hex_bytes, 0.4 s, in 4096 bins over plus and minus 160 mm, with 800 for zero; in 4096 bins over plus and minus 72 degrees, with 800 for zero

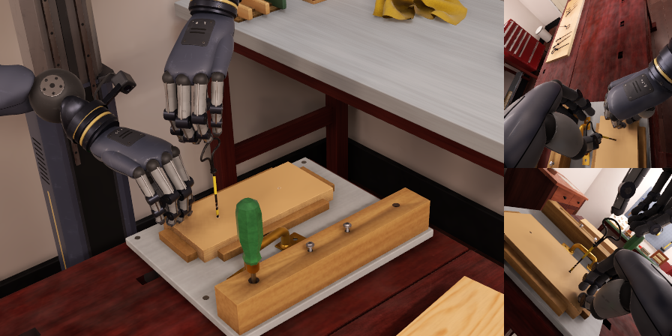R -136 581 880, 33 92 -21, 77 -39 -50, 1, tips 15 39 123, 21 56 125, 4 56 125, -12 57 121, -28 58 110. L -102 458 886, 1 100 1, 36 -1 93, 27, tips 14 -26 124, 21 -68 125, 3 -69 125, -13 -69 122, -28 -71 109. Base. Camera 617, -3 51 86, 100 6 0

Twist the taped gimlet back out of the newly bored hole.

800800800800800800CE48008008008008008008008008008008008008008008007C18917FC7FB7FEC45B2880080080080080080080C801802800800800800800800800800800
